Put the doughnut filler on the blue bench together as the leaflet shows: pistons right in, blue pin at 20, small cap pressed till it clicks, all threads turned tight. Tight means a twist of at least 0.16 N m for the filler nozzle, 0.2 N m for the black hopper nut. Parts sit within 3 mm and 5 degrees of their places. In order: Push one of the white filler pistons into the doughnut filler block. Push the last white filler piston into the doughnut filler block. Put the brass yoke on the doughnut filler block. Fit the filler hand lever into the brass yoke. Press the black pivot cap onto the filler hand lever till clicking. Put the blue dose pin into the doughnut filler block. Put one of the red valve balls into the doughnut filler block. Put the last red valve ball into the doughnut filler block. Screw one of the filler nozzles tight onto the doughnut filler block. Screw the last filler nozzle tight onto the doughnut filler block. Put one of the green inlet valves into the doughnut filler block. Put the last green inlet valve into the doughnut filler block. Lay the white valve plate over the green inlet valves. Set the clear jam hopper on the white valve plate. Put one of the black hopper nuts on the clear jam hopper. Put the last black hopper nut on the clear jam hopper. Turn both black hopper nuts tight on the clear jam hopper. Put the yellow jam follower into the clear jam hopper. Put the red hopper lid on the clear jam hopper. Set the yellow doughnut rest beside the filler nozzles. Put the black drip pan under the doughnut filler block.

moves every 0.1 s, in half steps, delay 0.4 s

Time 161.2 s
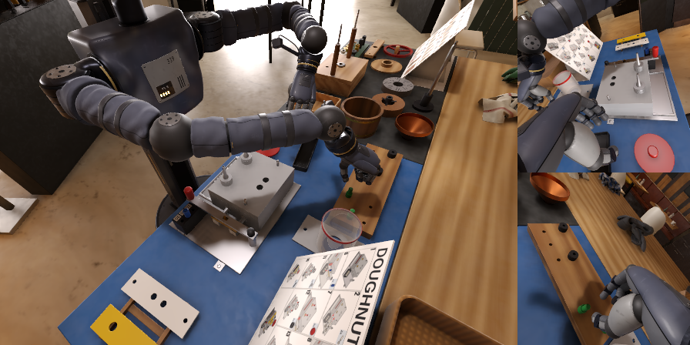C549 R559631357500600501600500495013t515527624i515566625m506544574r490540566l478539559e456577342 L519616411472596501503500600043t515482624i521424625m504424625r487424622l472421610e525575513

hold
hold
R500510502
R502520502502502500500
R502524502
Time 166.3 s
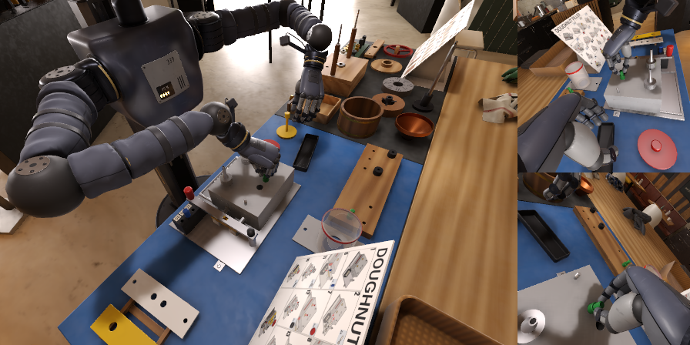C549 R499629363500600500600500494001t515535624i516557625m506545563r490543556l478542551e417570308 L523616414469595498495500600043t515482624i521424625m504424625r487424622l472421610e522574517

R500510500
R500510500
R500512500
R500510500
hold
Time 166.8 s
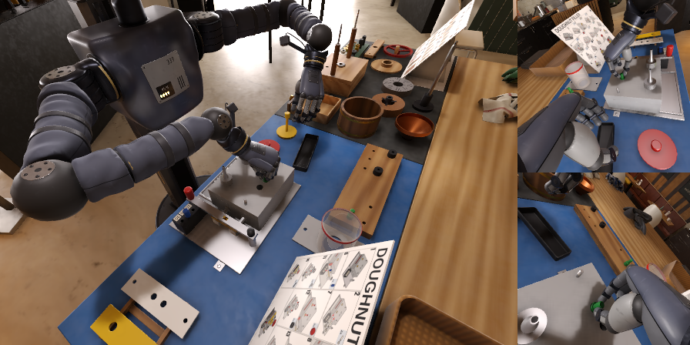C549 R499632363501600500600499494001t515535624i516557625m506545563r490543556l478542551e417573307 L523616414469595498494500600043t515482624i521424625m504424625r487424622l472421610e522574517

R500508500
hold
R500500500
hold
hold
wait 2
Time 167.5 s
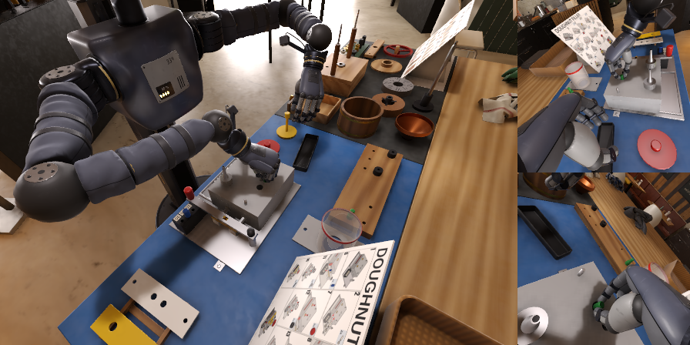C549 R499634363501600500600499494001t515535624i516557625m506545563r490543556l478542551e417574308 L523616414469595498495500600043t515482624i521424625m504424625r487424622l472421610e522574517

hold
Rt502510497i502491497
R498498500t501503499i501497499
Rt500499500i500501500
Rt499498500i499502500
Rt500497500i499503500
R500498500t500496500i499503500
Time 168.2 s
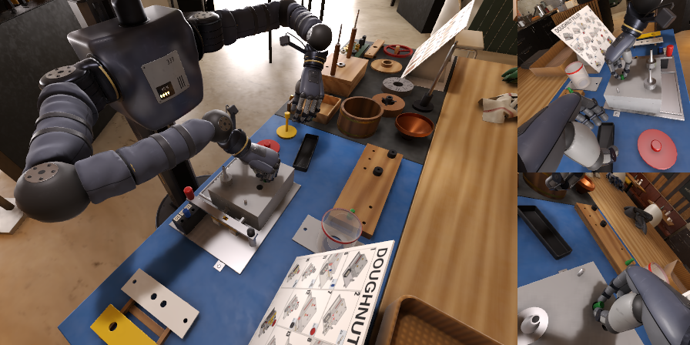C549 R499634363501600500600499494001t515535624i516557625m506545563r490543556l478542551e417574308 L523616414469595498494500600043t515482624i521424625m504424625r487424622l472421610e522574517

R500492500t500497500i499503500m500500501r500500501l500500501
R500484500t500497500i500504500m500499505r500498504l501498503
R502476498t500497500i500504500m500499504r500499503l501497504
R507470497m500499507r500498506l501497504
R520474492496500501500m500500504r500500504l500499505
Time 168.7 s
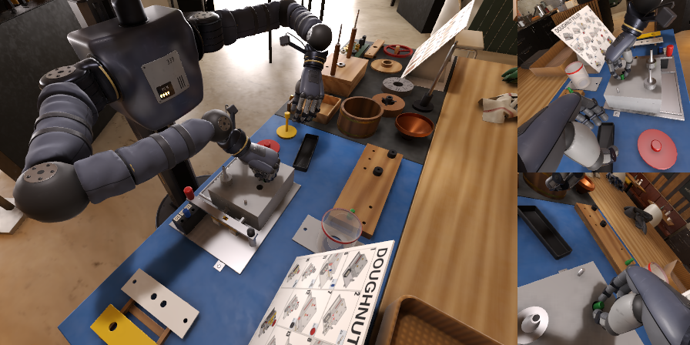C549 R499634363501600500600499494006t515531624i516561625m506545563r490543556l478542551e417574307 L523616414469595498494500600043t515482624i521424625m504424625r487424622l472421610e522574517

R538482486494500501500i499501500m500501504r500500504l500501503
R556490478494500501500m500500502r500500502l500501503
R572494471492500500500m500500502r500500502e540486521
R588498466489500502500m500500502
R601500461485500501500r500500501
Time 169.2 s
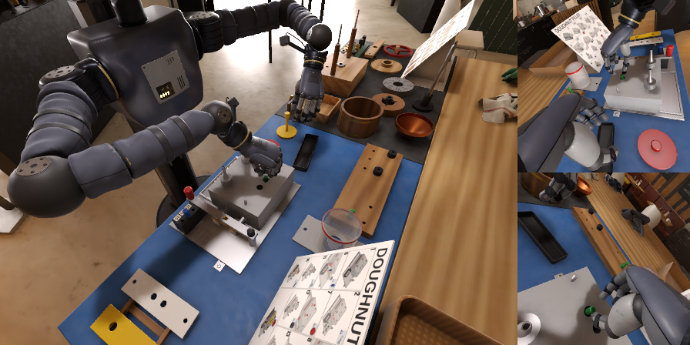C549 R501627362501600499600499494012t515528624i515566625m507544570r490541562l479538557e418570308 L523616414469595498495500600043t515482624i521424625m504424625r487424622l472421610e522574517

R608502459485500501500m500500502r500499501
R610502457486500499500
R604504458486500499500e567508558
R593506461486500499500e562508561
R579508469488500499500e552516559
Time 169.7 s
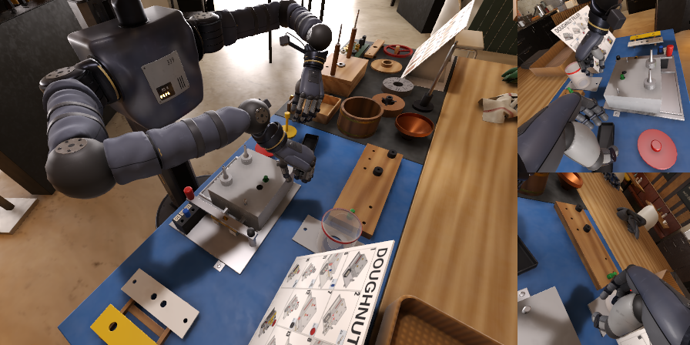C549 R522626353499599490600500494013t515527624i515566625m507544573r490541565l478539560e431568315 L523616414469595498494500600043t515482624i521424625m504424625r487424622l472421610e522575517

R565512474492500498500e543520555
R545520481494500499500
R527530488494500499500
R513534495
R502532498
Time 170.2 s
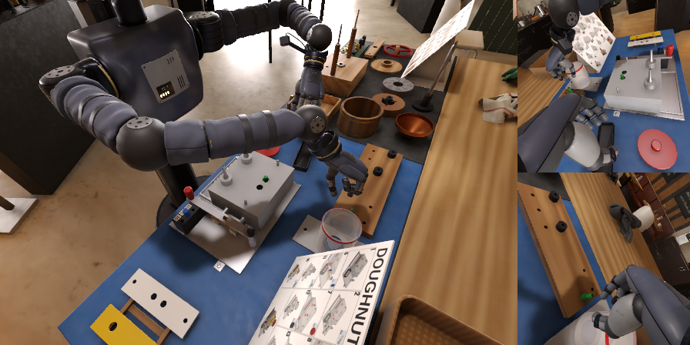C549 R549627342498598478600501494013t515527624i515566625m507544574r490540566l478539560e449571332 L523616414469595498495500600043t515482624i521424625m504424625r487424622l472421610e522574517

R498518500498500498500
hold
R500500500
hold
R500502500
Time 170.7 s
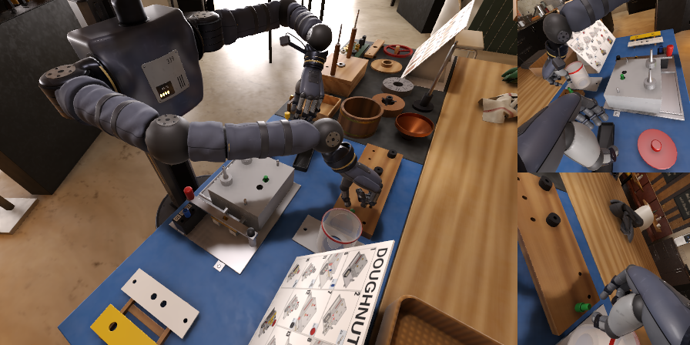C549 R556634339498597475600500494013t515527624i515566625m507544574r490540566l478539560e455577340 L523616414469595498495500600043t515482624i521424625m504424625r487424622l472421610e522574517

R500510498
R500520498
R500524500
R500526500
R500522498498502502500
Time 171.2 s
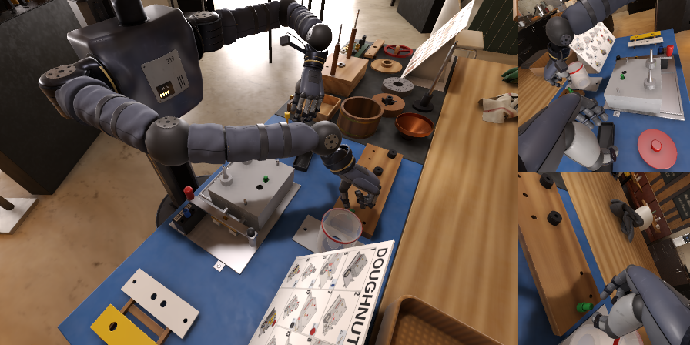C549 R556636339499597474600500494013t515527624i515566625m507544574r490540566l478539560e454577339 L523616414469595498494500600043t515482624i521424625m504424625r487424622l472421610e522574517

R500514500e503518507
R500508502500500500500
Rt500503500i500496500
hold
R500500500t500503500i500495500
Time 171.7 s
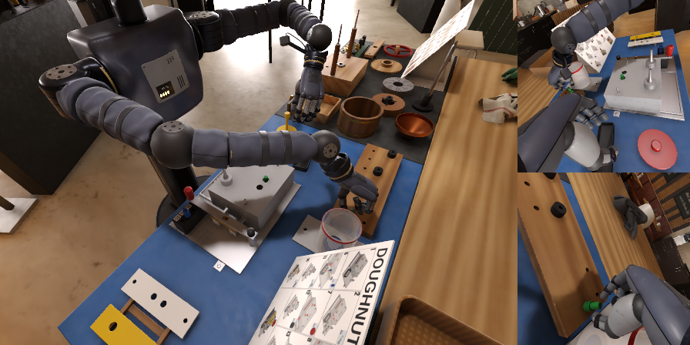C549 R557642339498596473600500493013t515527624i515566625m507544574r490540566l478539560e455581341 L523616414469595498494500600043t515482624i521424625m504424625r487424622l472421610e522574517

Rt500503500i500495500
Ri500495500
R498500500t500503500i501495500
Rt500503500i501495500
R500498500t500503500e496508499
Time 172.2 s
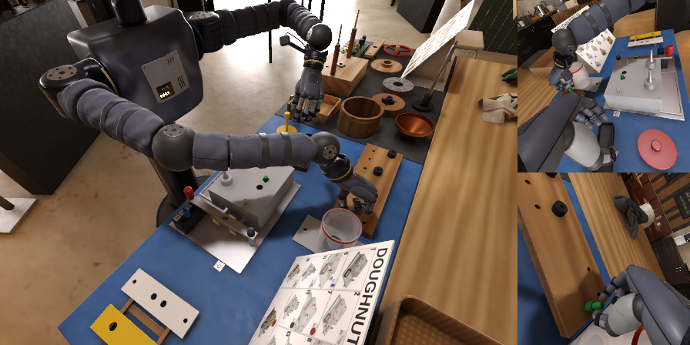C549 R557643339498596474600500494007t515530624i515562625m507544574r490540566l478539560e455583341 L523616414469595498494500600043t515482624i521424625m504424625r487424622l472421610e522574517

R500494500i500496498e498512500
R500484498t501508497i501491496m500500497r500501498l501500498
R498474500t501513495i502487494r500500497
R487466505t501514495m500500497r500500497l501500497
R469464509i502488496m500500497r500500497
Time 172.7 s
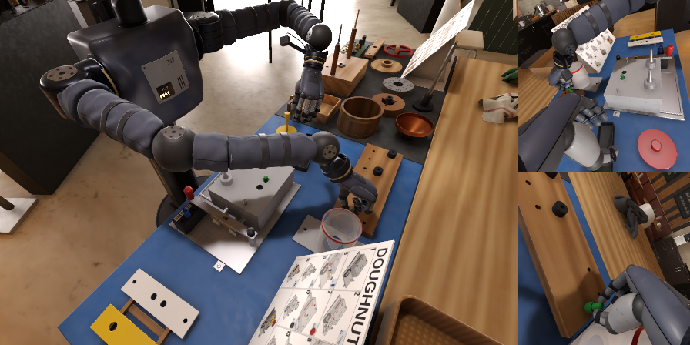C549 R556643339498597474600500493002t515533624i516557626m507544574r490540566l478539560e455584341 L523616414469595498495500600043t515482624i521424625m504424625r487424622l472421610e522575517

R444466514t502513496m500500497r500500497l501500498
R421470521m500500497r500500497l501500498
R402468527e438474431
R386468534i502487495m500500497r500501497l500500498e433468434
R379468536e433474442
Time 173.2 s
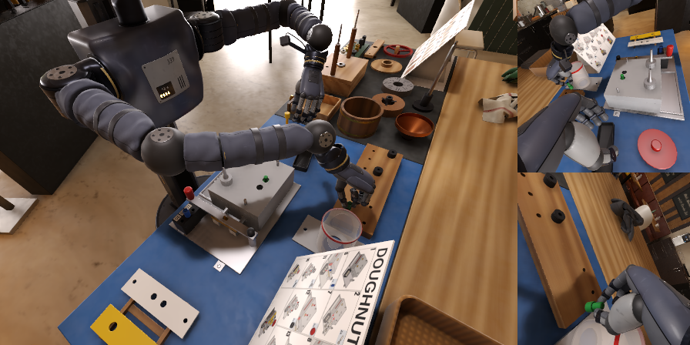C549 R552635341498596474600500494001t515534623i516556625m507544570r490540562l479539556e452581336 L523616414469595498495500600043t515482624i521424625m504424625r487424622l472421610e522574517

R379472536502500502500m500500497r500501497l500500498e433480450
R388474532e441482460
R399478529m500501497r500501498l500501499e448484468
R410482527e460486479
R421490523e465492482
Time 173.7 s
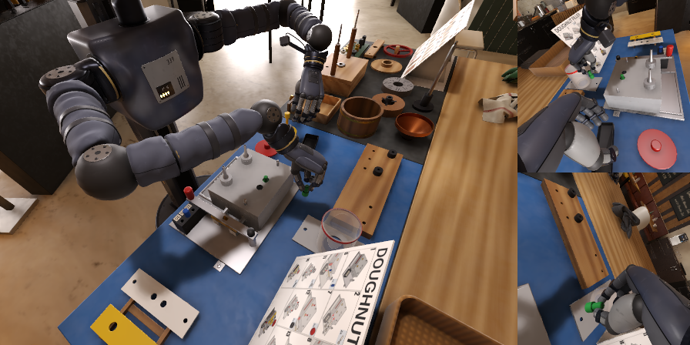C549 R523626349499596473600499494001t515534623i516555625m507544566r490541558l479539553e434574318 L523616414469595498495500600043t515482624i521424625m504424625r487424622l472421610e522574517

R443502518r499502499l500501499e474498486
R464516512
R482528506
R496528501
R500518500
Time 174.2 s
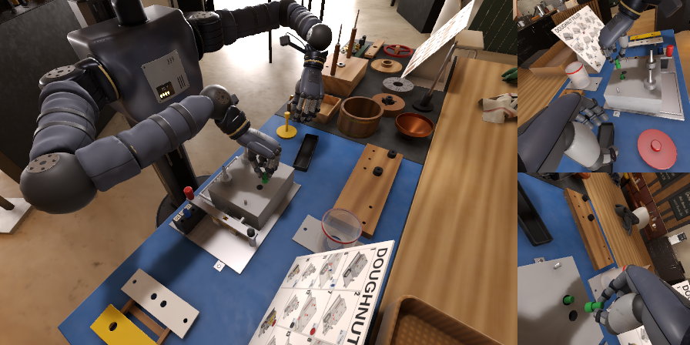C549 R497621356499596474600499494001t515534623i516555625m507545563r490542556l478540552e421571309 L523616414469595498494500600043t515482624i521424625m504424625r487424622l472421610e522574517

R500506500
hold
hold
hold
R502502498498500498500
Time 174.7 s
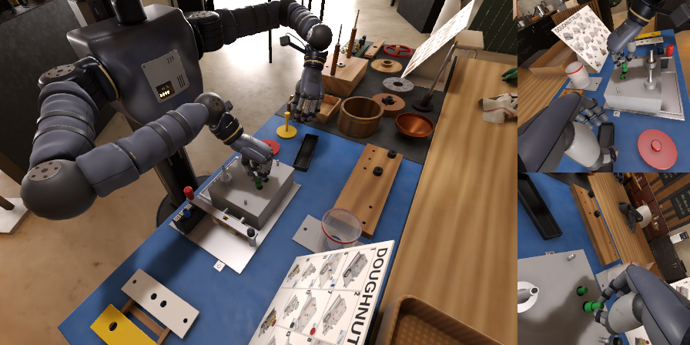C549 R494627357498597474600500494001t515534623i516555625m507545563r490543556l478541551e419573308 L523616414469595498494500600043t515482624i521424625m504424625r487424622l472421610e522574517

R504506499499500496500
R504508499
R500508500
R500508500
R500510500
R500510500
R500510500
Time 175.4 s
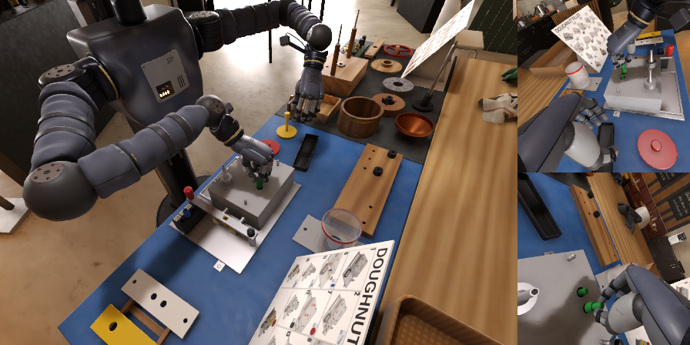C549 R495628357500596473600498494001t515534623i516555625m507545563r490543556l478541551e419575308 L523616414469595498494500600043t515482624i521424625m504424625r487424622l472421610e522574517

R500510500
R500510500
R500508500
R500508500
R500510502
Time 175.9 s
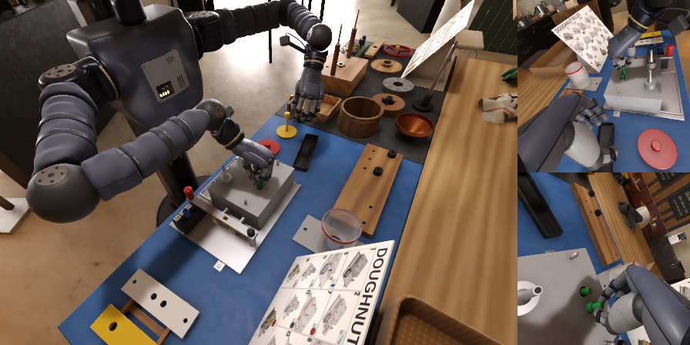C549 R495631357500596473600498494001t515534623i516555625m507545563r490543556l478541551e419576309 L523616414469595498494500600043t515482624i521424625m504424625r487424622l472421610e522574517

R498510502
R500510500
R500510500
Rt503512496l500501500
R500500500
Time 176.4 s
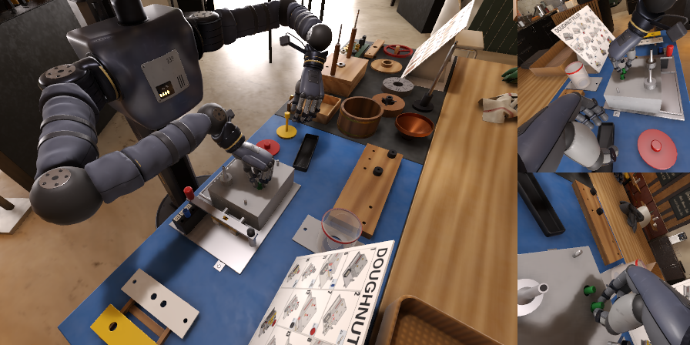C549 R495633357500596473600498494001t515534623i516555625m507545563r490543556l478541551e419578309 L523616414469595498495500600043t515482624i521424625m504424625r487424622l472421610e522574517

hold
hold
hold
hold
hold
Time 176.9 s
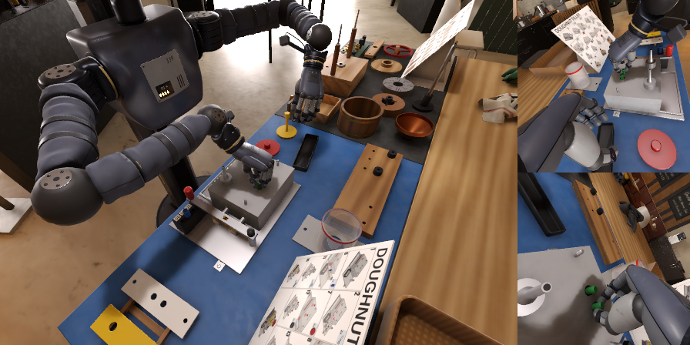C549 R495634357501596473600498494001t515534624i516555625m507545563r490543555l478542551e419578309 L523616414469595498495500600043t515482624i521424625m504424625r487424622l472421610e522574517

R498500500t502507498i501494498
R498498500t500501500i500499500
Rt500499500i500501500
Rt500497500i500502500
Rt500496500i500503500
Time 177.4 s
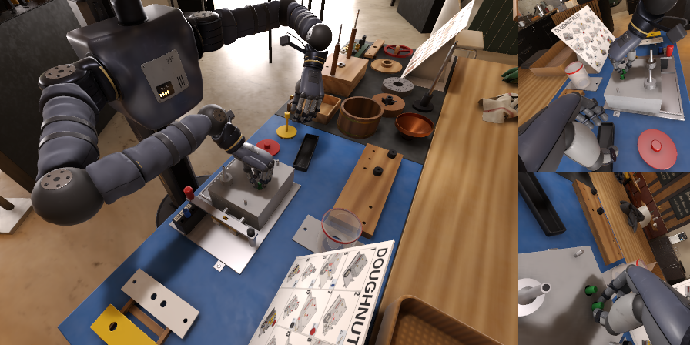C549 R495634357500596473600498494001t515534624i516555625m507545563r490543555l478542551e419578309 L523616414469595498494500600043t515482624i521424625m504424625r487424622l472421610e522574517

R500498500i499504500
R500488500i499506500m500499503r500498502l501499502
R500480500t500501500i499505500m500500504r500499504l500499502
R500480500t500501500m499499508r500498507l501498505
R500482500i500502500l500499503
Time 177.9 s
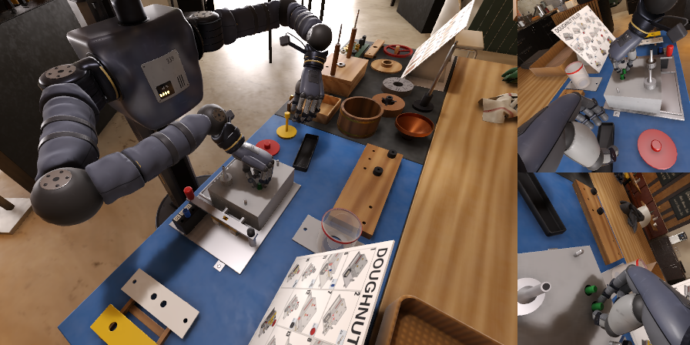C549 R495634357500596473600498494007t515530624i516558625m507545563r490543555l478542551e419578309 L523616414469595498494500600043t515482624i521424625m504424625r487424622l472421610e522574517

R500488500t500499501m500501504r500500504l501498503
Rm500500502r500500502l501499503
Rm500500502r500500502l501499503
Rr500500502
Rm500500502
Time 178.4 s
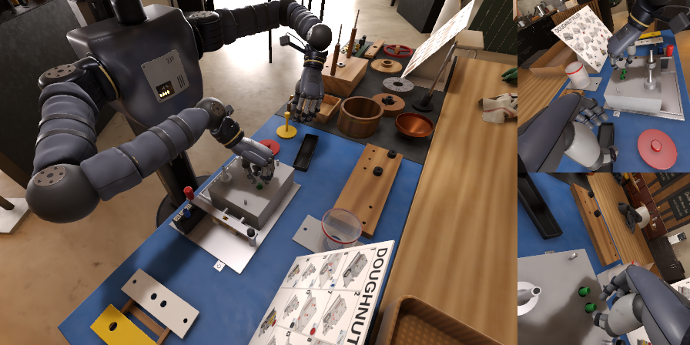C549 R495629357500596473600498494010t515529624i515565625m506544571r490541562l478540556e419576308 L523616414469595498494500600043t515482624i521424625m504424625r487424622l472421610e522574517

Rt500496500i500506501m500500505l500500501
Rt500484502i501518502m499502520
Rt500470501i504530501m498521542r500499500
Rt500469499i506532498m498551545
Rt500476496i506522497m501558528r500499500
Ri505510497m502535507
Rm502517499
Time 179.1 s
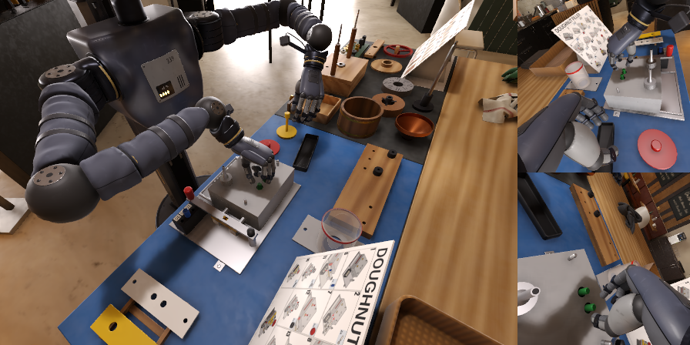C549 R495629357500596473600498494020t515523626i516573627m506543581r490541566l478539559e419576308 L523616414469595498495500600043t515482624i521424625m504424625r487424622l472421610e522574517

hold
hold
hold
hold
R490494490500496500500t500513501i500487501m500491500
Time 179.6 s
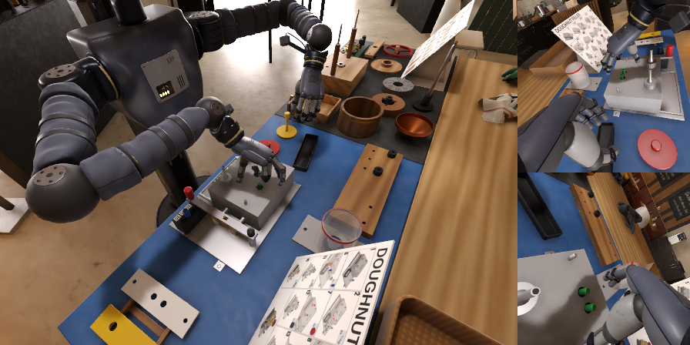C549 R495629357500596473600498494096t515489623i524605624m506602625r490540566l478539560e419576308 L523616414469595498494500600043t515482624i521424625m504424625r487424622l472421610e522574517

R477486476500490500500t500516501i500484501m500487500
R464482461504484499500i500493501m500487501
R454482449506480499500i500496500m500494500
R445486436506476501500t500502500i500497500m500499500e383486474
R440490431506472501500t500500501i500497500m500498500e371486481
R440494431508472502500e374492494 Le502498500
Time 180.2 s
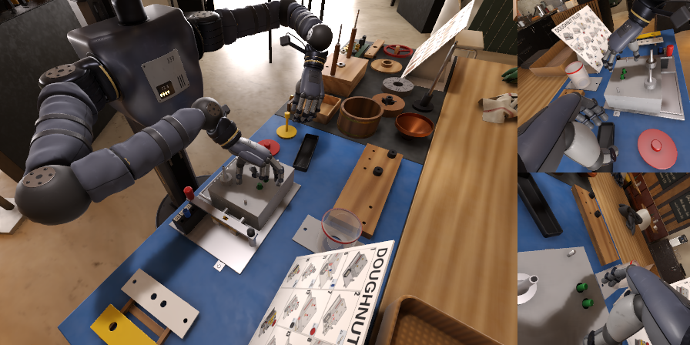C549 R493627355501596473600498497082t515499624i524594625m506598625r490540566l478539560e414575306 L523616414469595498495500600043t515482624i521424625m504424625r487424622l472421610e522574517

R441498435507472504500e388496504 Le500502500
R440498431507470504500e397498512 Le502502500
R436498422507466504500t500500499
R429500416509464506500
R425502413509462506500
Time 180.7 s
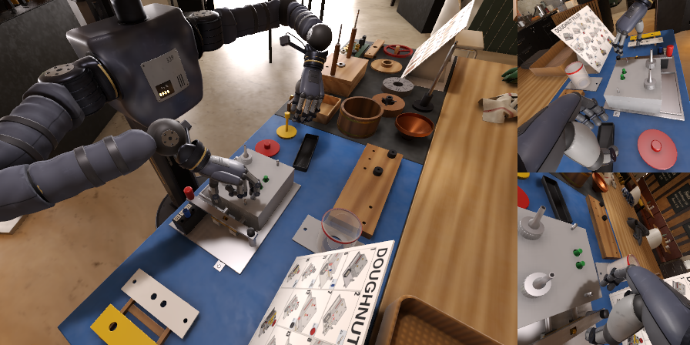C549 R479624340506598479598498518071t515504625i524590625m506591625r490540566l478539560e382572301 L523616414469595498495500600043t515482624i521424625m504424625r487424622l472421610e522573517

R422506411509458506500
R420508408509456506500
R423516413506458508500
R430524421506462510500
R443538434504468509500
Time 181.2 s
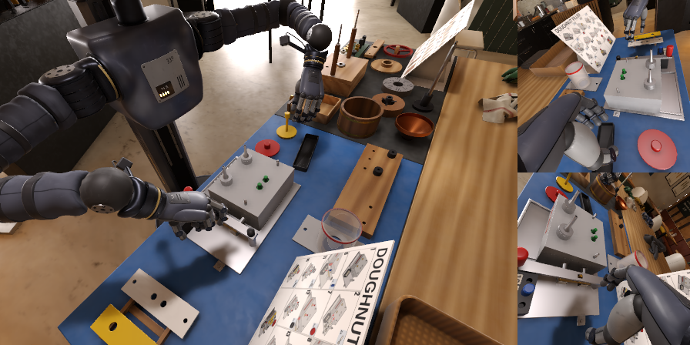C549 R459624317507599490586499550071t515504624i524590625m506590626r490540566l478539560e357573306 L523616414469595498494500600043t515482624i521424625m504424625r487424622l472421610e522574517

R456552449503472507500e525506489
R469562464503476507500e527504490
R481562477503480507500
R490554490501486506500
R497544497
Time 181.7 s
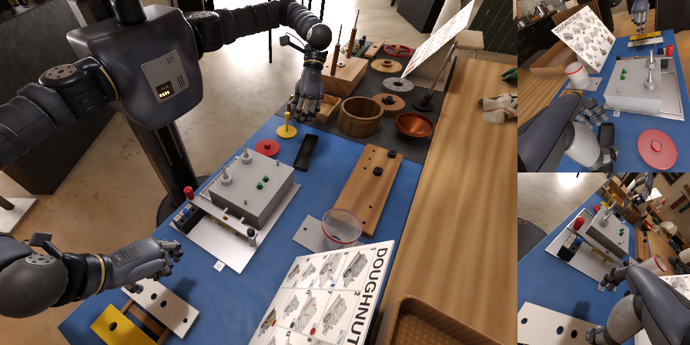C549 R439629294504600498563499578071t515504624i524590625m506590626r490540566l478539560e354575307 L523616414469595498494500600043t515482624i521424625m504424625r487424622l472421610e522574517

R500526500
R500508502500498500500
hold
hold
R500510500
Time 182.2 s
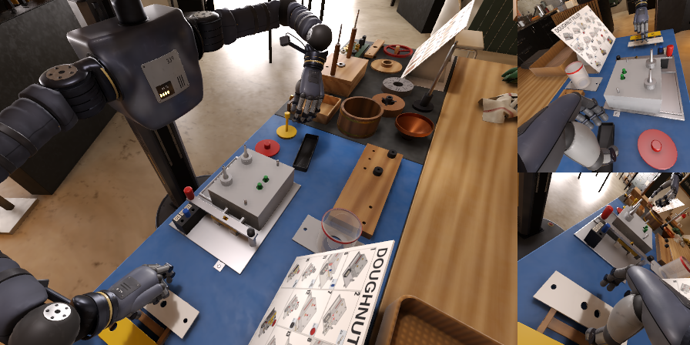C549 R434645288500600500550500586071t515504624i524590625m506590626r490540566l478539560e361578305 L523616414469595498494500600043t515482624i521424625m504424625r487424622l472421610e522574517

R500520498498502500500
R500526498
R500524498
R500520500
R502514500
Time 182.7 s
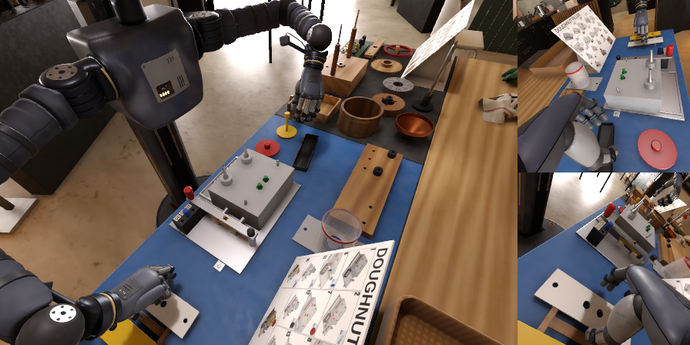C549 R434647288500600500550500587071t515504624i524590625m506590626r490540566l478539560e361578304 L523616414469595498495500600043t515482624i521424625m504424625r487424622l472421610e522574517

R500508500
Rt500506500i500496500m500496500
Rt500512500i500488500m500488500
R500502500t500503501i500499500m500499500
Rt500509500i500497500m500496499r500500499l501501499
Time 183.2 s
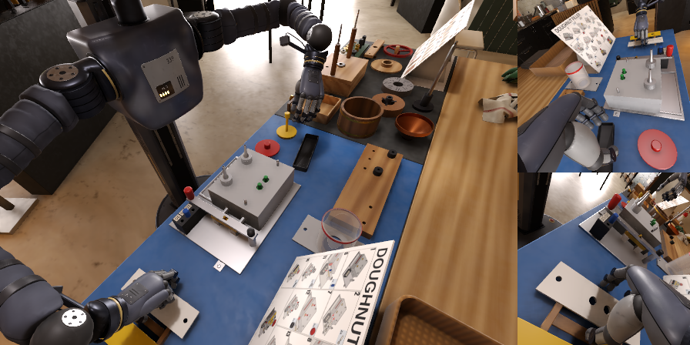C549 R434653288500600500550500586071t515504624i524590625m506590626r490540566l478539560e362580304 L523616414469595498495500600043t515482624i521424625m504424625r487424622l472421610e522574517

Rt501515499i499494500m500494499r500500497l501500497
Rt501520497i499490499m500490498l501500497
R500498502r500500497l501500497
Rt501519497i499489499m500490498r500500497l501501497
R500494500t501518497
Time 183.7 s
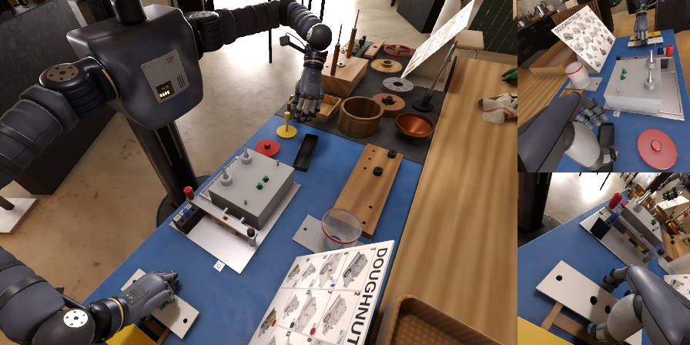C549 R434653288500600500550500586058t515511625i524585626m506584625r490540565l479539559e362580304 L523616414469595498495500600043t515482624i521424625m504424625r487424622l472421610e522574517

R500482500r500501497l500500498
R502470502500504500500l500500498
R508454510500512500500
R516440518500520500500t501519497i500490499r500501498l500501498
R529428533500530500500
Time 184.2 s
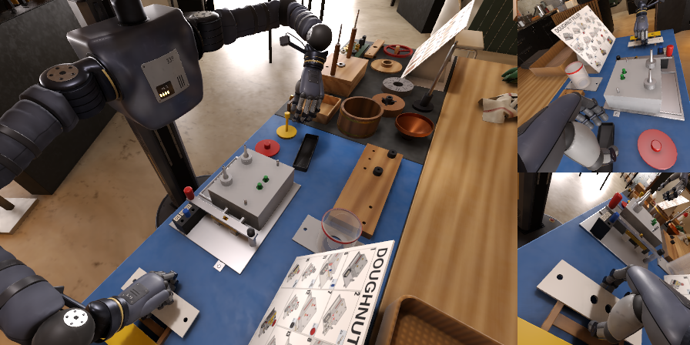C549 R434653288500600500550500586053t515514624i524582625m507582625r490540561l479540555e362580304 L523616414469595498494500600043t515482624i521424625m504424625r487424622l472421610e522574517

R542420549500540500500
R552414561500546500500r500501499l500501499
R556412568502550500500
R563422576502554500500e498478502 Le502500500
R570436581500556500500r499501499e518480494
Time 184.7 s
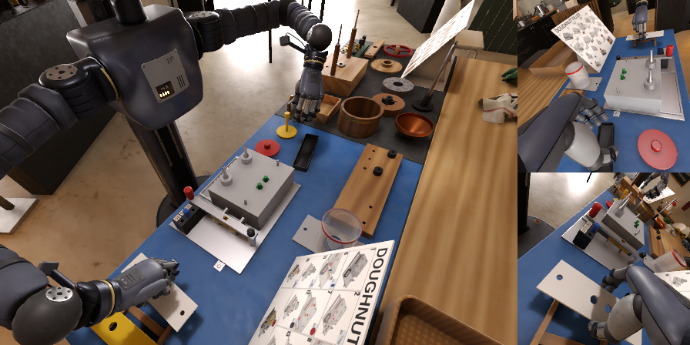C549 R438639292500600499563500578053t515514624i524582625m507582625r490541557l479541552e357577306 L523616414469595498495500600043t515482624i521424625m504424625r487424622l472421610e522574517

R575456587500556498500e538482488
R575472587502554498500
R575486587502554498500
R575498587500552498500
R571504584500548498500
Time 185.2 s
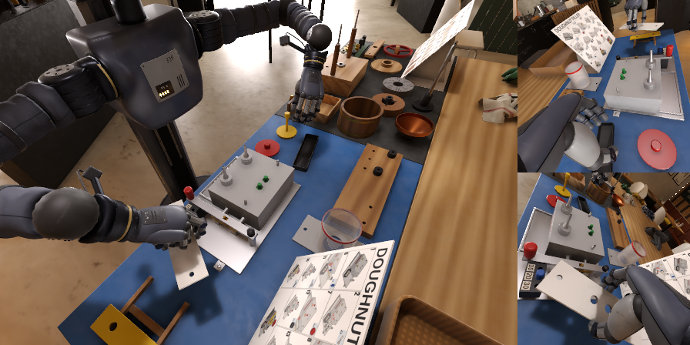C549 R454618312499600499592501539053t515514624i524582625m507582625r490542556l478542551e355572306 L523616414469595498495500600043t515482624i521424625m504424625r487424622l472421610e522574517

R567506577500546500500e621480492
R567510577500544500500e638482506
R570512581500546498500e651486522
R567516577500542498500e642494532
R557520566500534498500e624500542
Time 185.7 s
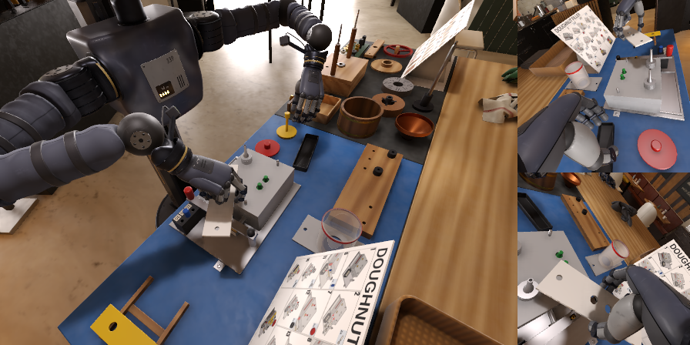C549 R475614336500600500600500492053t515514624i524582625m507582625r489543556l478542551e378567301 L523616414469595498495500600043t515482624i521424625m504424625r487424622l472421610e522574517

R538526548500526500500
R522532528500520500500
R510534512500512498500
R501532504500506500500
R498520500500502500500
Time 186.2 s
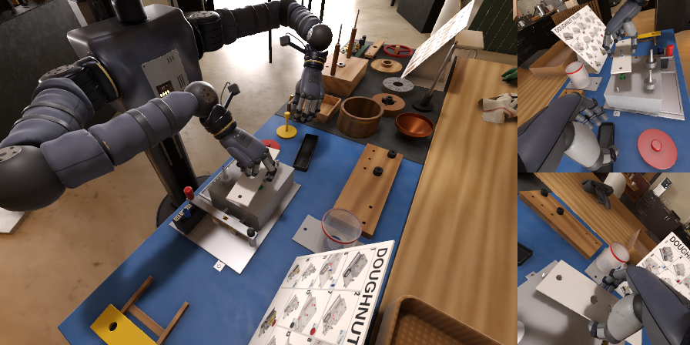C549 R493619356500600500589500454053t515514624i524582625m507582625r489543556l478542551e416564308 L523616414469595498495500600043t515482624i521424625m504424625r487424622l472421610e522574517

hold
R500500500t503519497
R500500500
hold
R498502500502502502500
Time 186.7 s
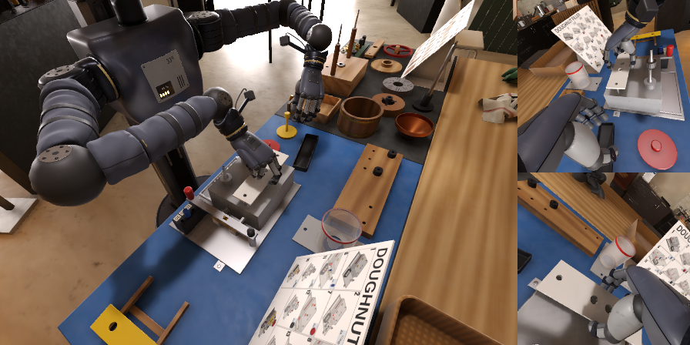C549 R496627360500600500583500445053t515514624i524582625m507582625r489543556l478542551e424569311 L523616414469595498495500600043t515482624i521424625m504424625r487424622l472421610e522574517

R498504502
R500506502500502502500
R500508500
R500510500
R500510500t500519497
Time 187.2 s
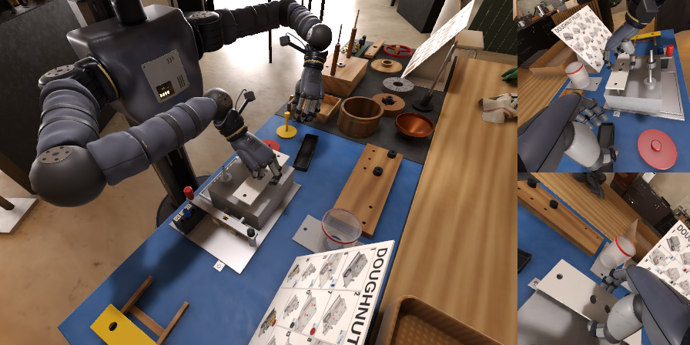C549 R496627360500600500583501444053t516514624i524582625m507582625r489543556l478542551e424569311 L523616414469595498494500600043t515482624i521424625m504424625r487424622l472421610e522574517

R500508500
R500508500
R500510500
R500510500
R498510500
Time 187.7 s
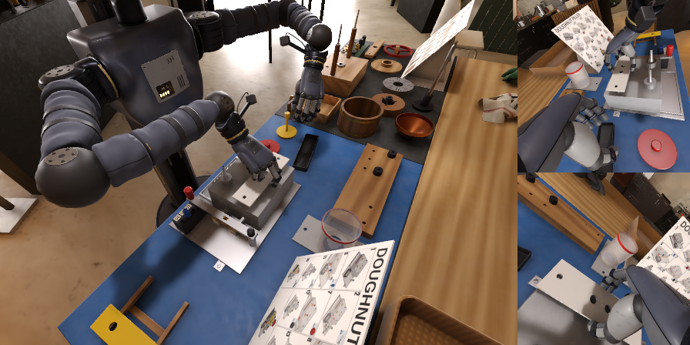C549 R496630360499600500583501444053t516514624i524582625m507582625r489543556l478542551e425570312 L523616414469595498494500600043t515482624i521424625m504424625r487424622l472421610e522574517

R498510500
R500510500
R500510500
hold
hold
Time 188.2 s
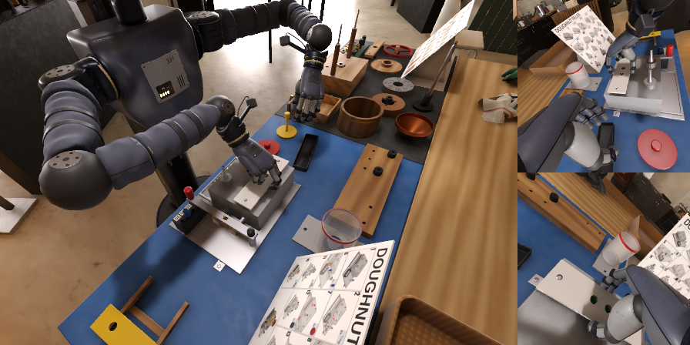C549 R496632360499600500583501444053t515514624i524582625m507582625r489543556l478542551e425572312 L523616414469595498494500600043t515482624i521424625m504424625r487424622l472421610e522574517

Rt501512499i499494500m499494500
R500500502t500502500i500499500m500499500
Rt500499500i500501500m500501500
R500500500t500498500i500502500m500503500
Rt500497500i500504500m500504500
R500496500t501500500i500501500m500501500
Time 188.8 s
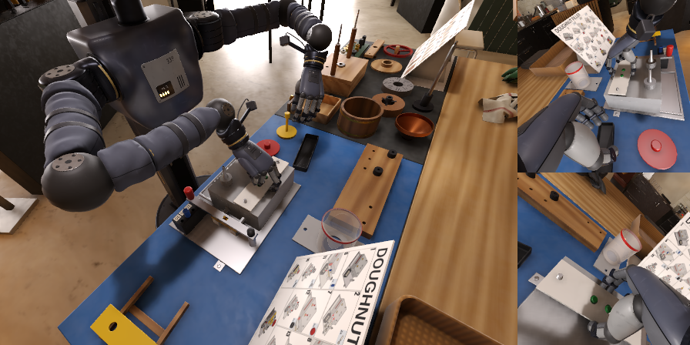C549 R496634360499600500583501444053t515514625i524582625m507582625r489543556l478542551e425573312 L523616414469595498495500600043t515482624i521424625m504424625r487424622l472421610e522574517

R500486500t500492500i500507500m500508500r500499502l500499501e500482500
R500472498t500484500i500514500m500515500r501497503l501497503e498478500
R505462495t500482499i500517499m500518500r500498506l501498505e495480497
R512462490t500487499m500511500r500499504e495480497
R530468476i499505500r500500503l500500502e498482500
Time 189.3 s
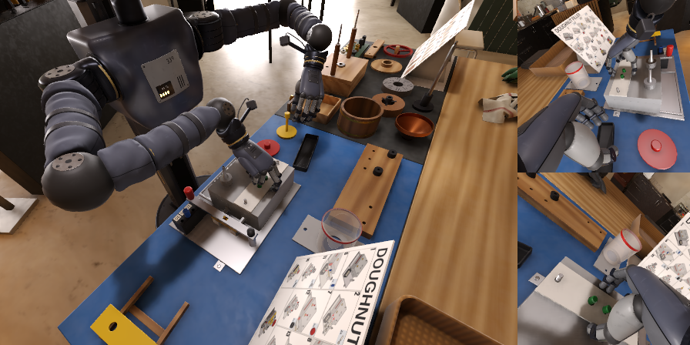C549 R496633360499600500583501444060t516510625i524585625m507586625r489543556l478542551e425573312 L523616414469595498494500600043t515482624i521424625m504424625r487424622l472421610e522574517

R546478459r500500502l500500502e502490502
R566480445r500500502e505492503
R579480434r500500502e513498507
R589480426500500498500r500500502l501500502e522498513
R596484421r500500502e531502519
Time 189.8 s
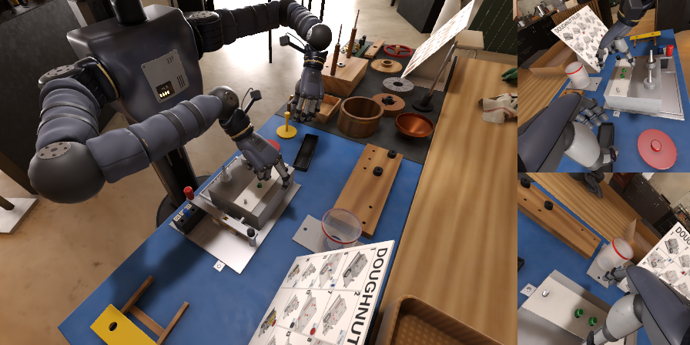C549 R501624356499600500583501444096t515490624i524604625m507604625r490540562l478539556e425567312 L523616414469595498494500600043t515482624i521424625m504424625r487424622l472421610e522574517

R596484421l500500502e536500524
R589486426498502498500r500500501l500500501
R574490437
R560498450
R543510463
